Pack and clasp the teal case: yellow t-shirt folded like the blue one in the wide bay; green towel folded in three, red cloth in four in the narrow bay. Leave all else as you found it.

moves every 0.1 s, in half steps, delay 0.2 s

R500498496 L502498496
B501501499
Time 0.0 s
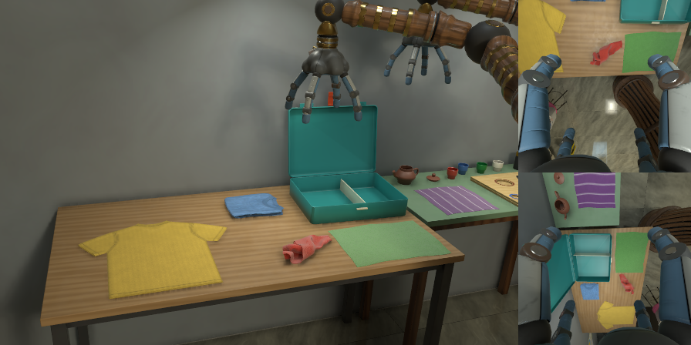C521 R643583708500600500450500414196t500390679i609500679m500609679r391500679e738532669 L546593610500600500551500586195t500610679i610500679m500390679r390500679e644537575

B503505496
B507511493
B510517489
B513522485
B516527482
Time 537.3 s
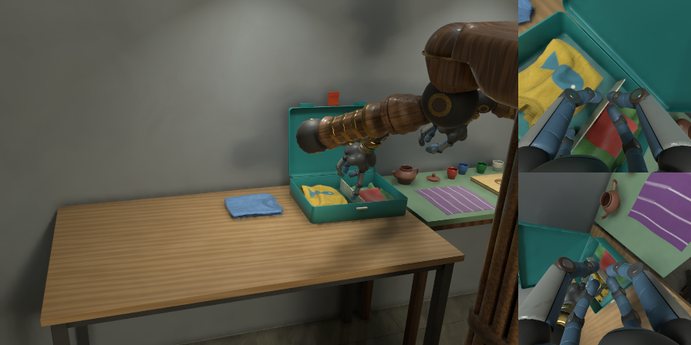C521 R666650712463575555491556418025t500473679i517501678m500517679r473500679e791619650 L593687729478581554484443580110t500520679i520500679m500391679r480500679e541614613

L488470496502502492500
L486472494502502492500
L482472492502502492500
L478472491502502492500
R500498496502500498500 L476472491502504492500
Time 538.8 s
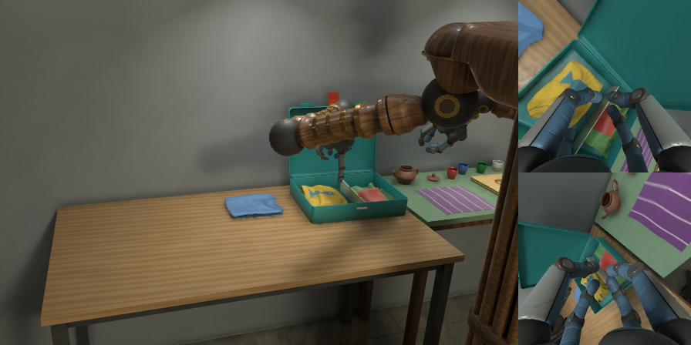C521 R666650712463575555491557418025t500473679i517501678m500517679r473500679e791619651 L572667721500581559477443578110t500520679i520500679m500391679r480500679e520608589

L460492481500502494500e483498468
L464494483500502494500
L470494487
R502500498 L476496489500502498500
L484498492500500498500
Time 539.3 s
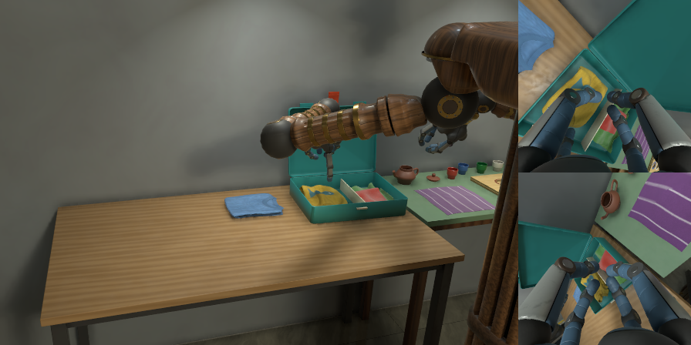C521 R666650712463575555491557418025t500473679i517501678m500517679r473500679e791619651 L561665717505580560475443578110t500520679i520500679m500391679r480500679e515607580

L494498494
hold
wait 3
L502498498
L504498498
hold
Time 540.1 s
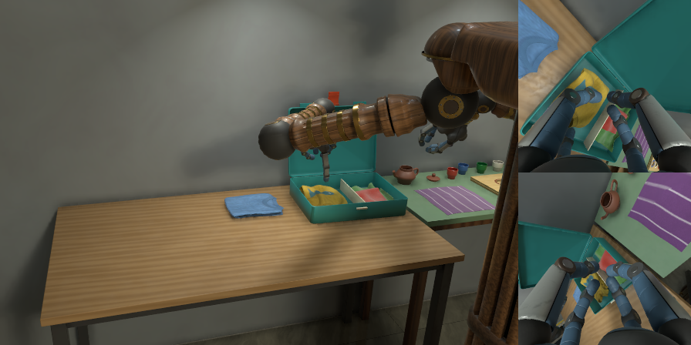C521 R666650712463575555491557418025t500473679i517501678m500517679r473500679e791619651 L559665716505580560474443578110t500520679i520500679m500391679r480500679e514607578

hold
hold
Lt500510499i507500500m500505501r493500500
Lm500517505
Lt500512500i507500500m500517505r493500500
Lt500508501i508500500m500518504r493500500
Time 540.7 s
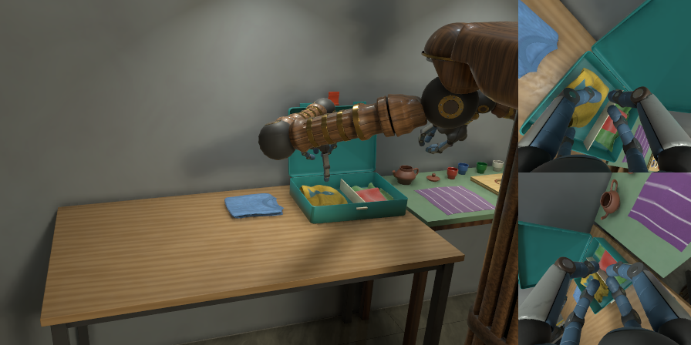C521 R666650712463575555491557418025t500473679i517501678m500517679r473500679e791619651 L560665716505580560474443578111t500527678i524500678m500396680r476500679e514607578

Li509500500m500518503r492500500
Lt500502500m500518502r493500500
Lm500518501
Lm500518500
Lm500518499
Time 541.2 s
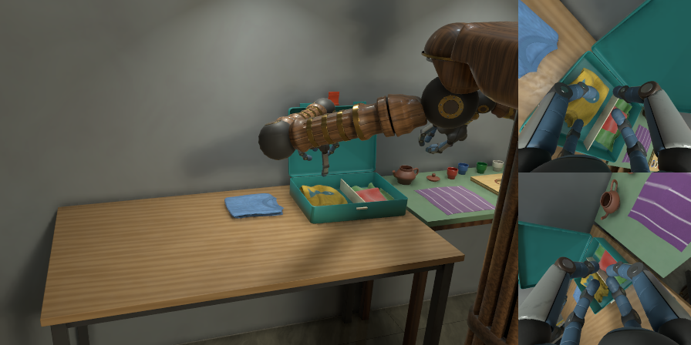C521 R666650712463575555491557418025t500473679i517501678m500517679r473500679e791619651 L560665716505580560474443578091t500535679i534500678m500424685r466500679e514607578

Lm500517499
Lm500517498
Lm500517497
Lm500517496
L500500498m500514496
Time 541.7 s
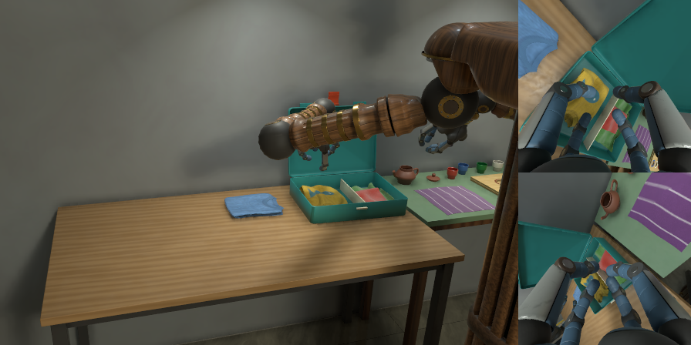C521 R666650712463575555491557418025t500473679i517501678m500517679r473500679e791619651 L560665716505580560474443578064t500535679i535500678m500451683r465500679e514607578

L500500500500498500500
L500502500498496498500
L502502500496496498500
L500504500496494500500
L500504500496494500500
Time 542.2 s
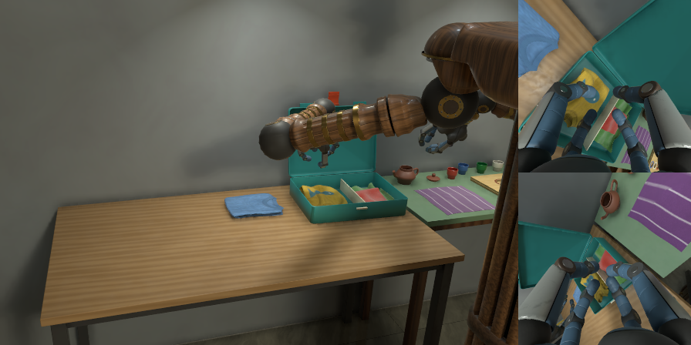C521 R666650712463575555491557418025t500473679i517501678m500517679r473500679e791619651 L560666717505581559472445578051t500535679i535500678m500464679r465500679e514607579

L500504502496492498500
L500506502494492498500
L500508502494492498500
L498506502494490500500
L498508502492488500500
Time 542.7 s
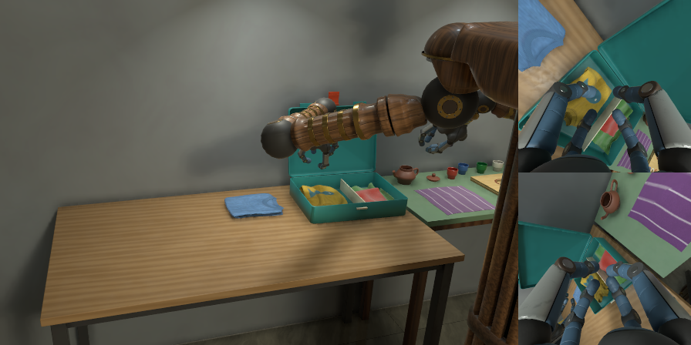C521 R666650712463575555491557418025t500473679i517501678m500517679r473500679e791619651 L559668717502584555465449579051t500535679i535500678m500465679r465500679e516607583

L500510504492488498500
L500510504492490498500
L500510502492490498500
L500510502494488498500
L498512502494488498500
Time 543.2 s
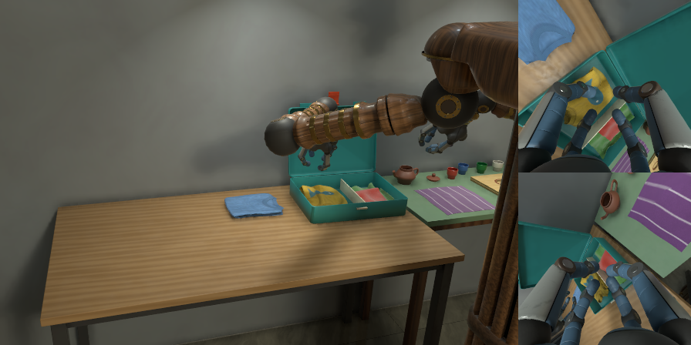C521 R666650712463575555491557418025t500473679i517501678m500517679r473500679e791619651 L559671719498587548456456578051t500535679i535500678m500465679r465500679e519607588

L500512504492490498500
L498512504492490498500
L498510504492488498500
L500510504492488498500
L500512504494490500500
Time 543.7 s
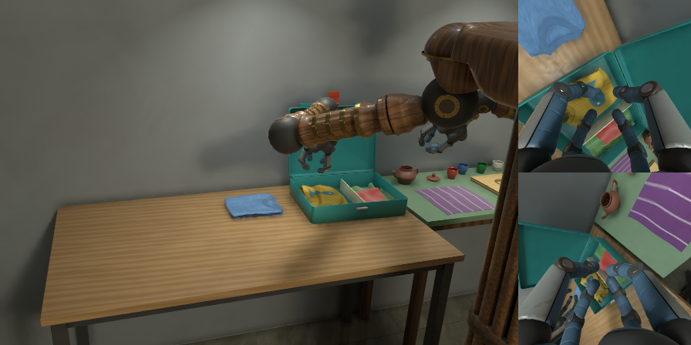C521 R666650712463575555491557418025t500473679i517501678m500517679r473500679e791619651 L558676720496591541445464575051t500535679i535500678m500465679r465500679e522607593

L500514504494490498500
L498512504492488498500
L498512504492488498500
R500498498 L500512504492488498500
L498514504492488498500
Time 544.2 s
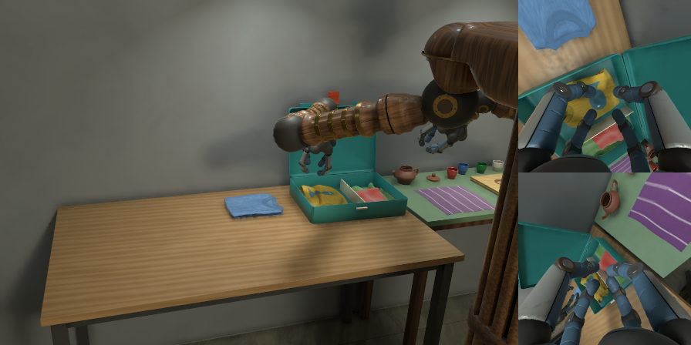C521 R666650712463575555491557418025t500473679i517501678m500517679r473500679e791619651 L557680721494594534438470572051t500535679i535500678m500465679r465500679e525608599

L500514504494490498500
L500512504494490498500
L500512504492490498500
L500514504492488500500
L498514504492490500500
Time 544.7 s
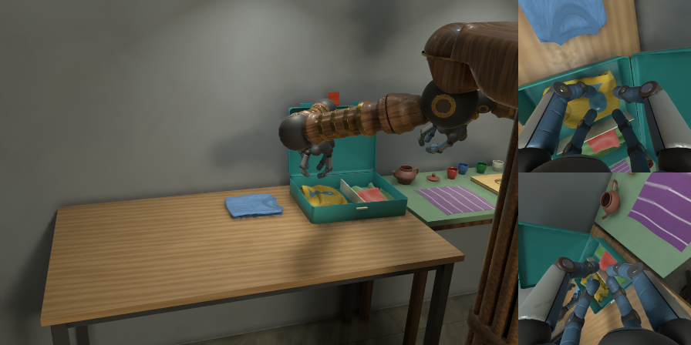C521 R666650712463575555491557418025t500473679i517501678m500517679r473500679e791619651 L557684723493596527430477567051t500535679i535500678m500465679r465500679e530608604

L498514506490492498500
L498514506490490498500
L500514508490490500500
L498514508490490500500
L498512506490492498500
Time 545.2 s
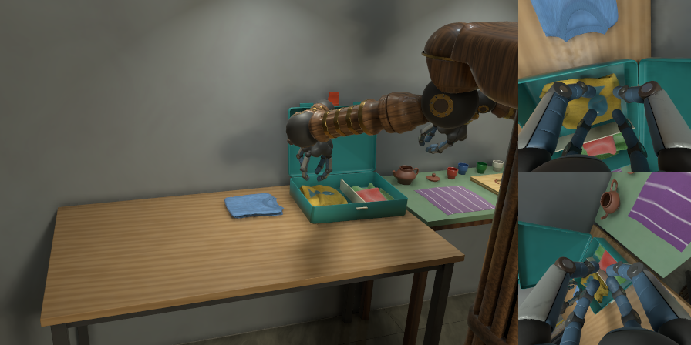C521 R666650712463575555491557418025t500473679i517501678m500517679r473500679e791619651 L556689725493598517423484562051t500535679i535500678m500465679r465500679e536608612

L498514506492492498500
L500516506492490500500
L500518504490490500500
L500518504490492498500
L498520504492492498500
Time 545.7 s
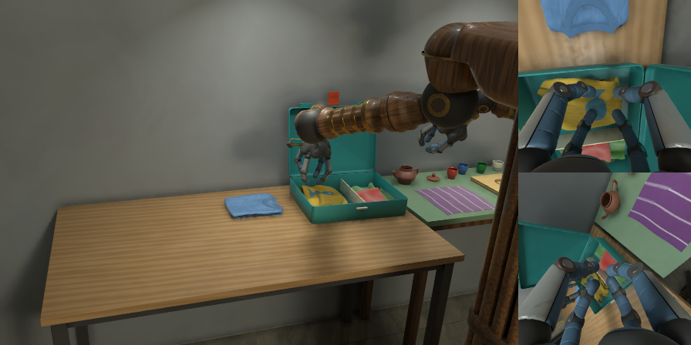C521 R666650712463575555491557418025t500473679i517501678m500517679r473500679e791619651 L556694727493600506418491556051t500535679i535500678m500465679r465500679e544607619

L500522500492492500500
L500522498
L500524496498498500500
L498526496
L500526498
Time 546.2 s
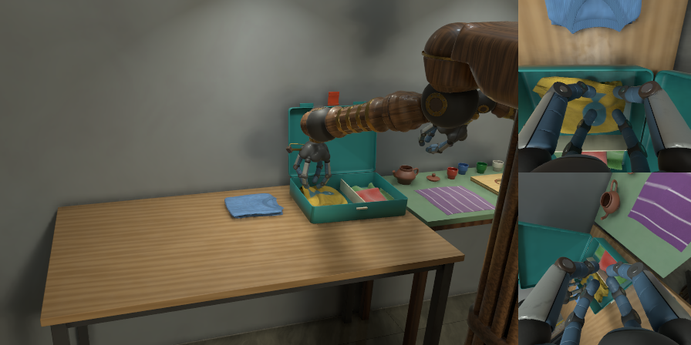C521 R666650712463575555491557418025t500473679i517501678m500517679r473500679e791619651 L556700727495600500415496552051t500535679i535500678m500465679r465500679e551608625

L500524498
L500520496e516502508
L500518496
L500516498
L500514498
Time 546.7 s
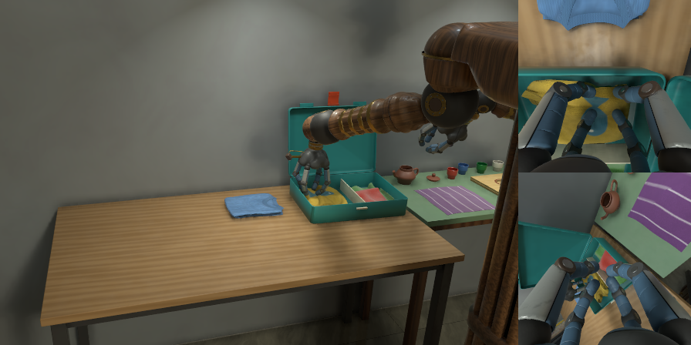C521 R666650712463575555491557418025t500473679i517501678m500517679r473500679e791619651 L556707727495600500415495552050t500535679i535500678m500465679r465500679e554610626

L500510496
L502506496
hold
hold
hold
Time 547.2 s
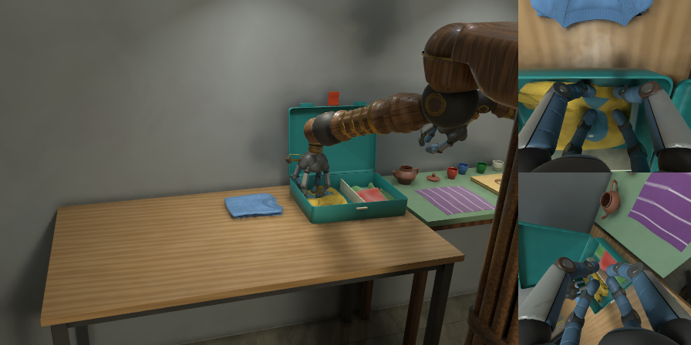C521 R666650712463575555491557418025t500473679i517501678m500517679r473500679e791619651 L556710727495600500415495552050t500535679i535500678m500465679r466500679e556612626

hold
hold
L498498496
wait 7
L500502496
L500504496
L500506496
L500504496
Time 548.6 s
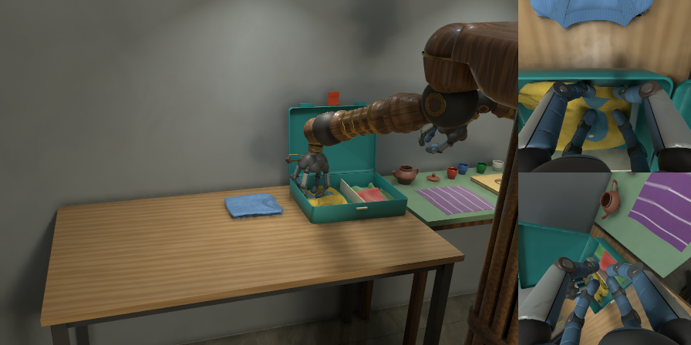C521 R666650712463575555491557418025t500473679i517501678m500517679r473500679e791619651 L556710727495600500415496552050t500535679i535500678m500465679r466500679e556612626

L500502496
hold
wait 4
L498494496
L498486496
L500480496
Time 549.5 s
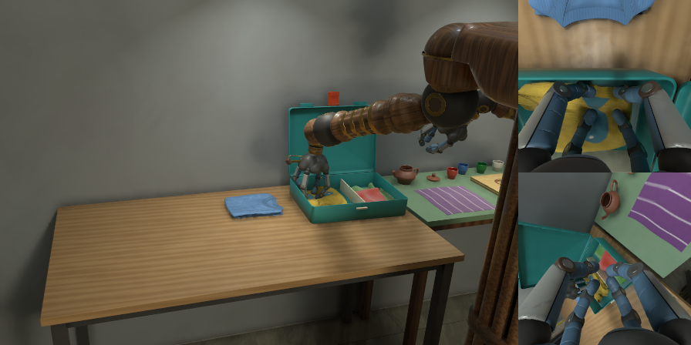C521 R666650712463575555491557418025t500473679i517501678m500517679r473500679e791619651 L556711727495600500415496552050t500535679i535500678m500466679r466500678e556612626

L500474498
L500468498
L500464496
L500460496
L500458498
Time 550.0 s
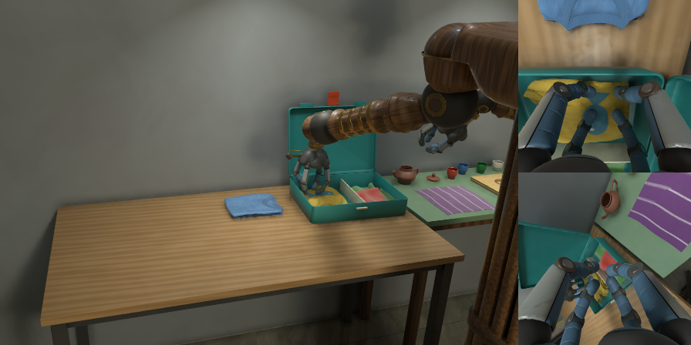C521 R666650712463575555491557418025t500473679i517501678m500517679r473500679e791619651 L556703727494600500415495552050t500535679i535500678m500465679r466500678e552610625

L498458496502500500500
L498458496504500498500e484482498
L496458490506500496500e472484487
L492458484510500496500
L487460478512500496500
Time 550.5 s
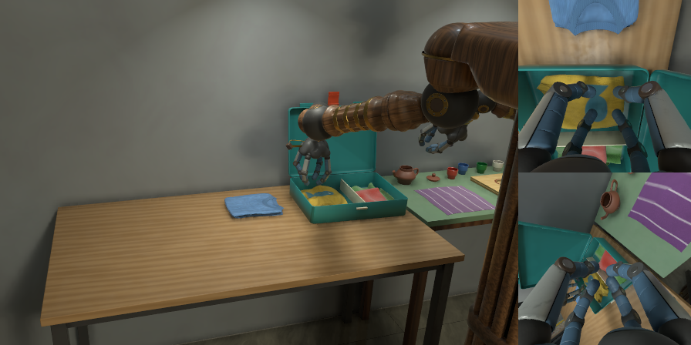C521 R666650712463575555491557418025t500473679i517501678m500517679r473500679e791619651 L556692727495600503414494551050t500535679i535500678m500465679r466500678e545605621

L483460472510500494500
L481462467510502494500
L479464463512502496500
L477466461512500496500
L475470459510500494500
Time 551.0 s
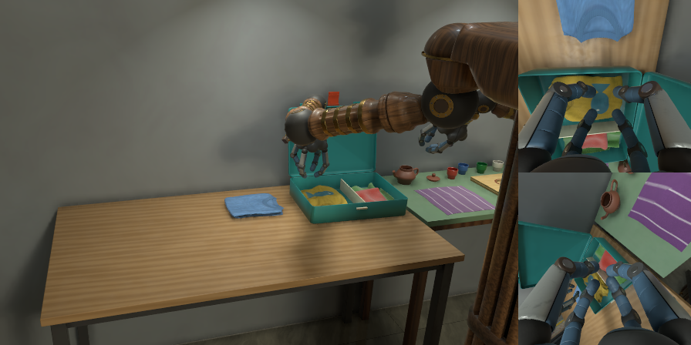C521 R666650712463575555491557418025t500473679i517501678m500517679r473500679e791619651 L551682719498599515415491551050t500535679i535500678m500465679r466500678e531607606

L475474459510500494500
L475478459510500494500e467508445
L477482461510500494500e471508447
L479486463510500496500
L479490463508502496500
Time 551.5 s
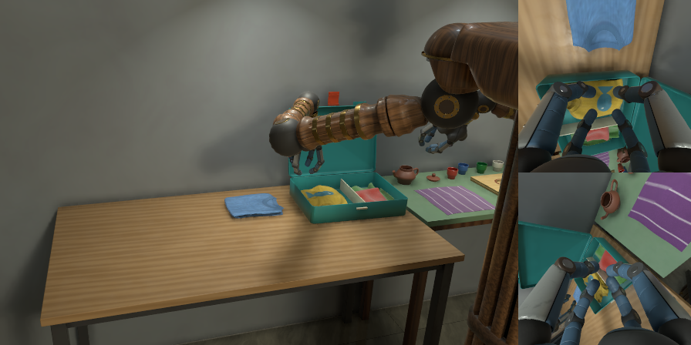C521 R666650712463575555491557418025t500473679i517501678m500517679r473500679e791619651 L544675709503597526414489550050t500535679i535500678m500465679r466500678e520609589

L479490463506502496500
L479490461506500498500
L479492461506500498500
L477492461506500496500
L477492459508500496500
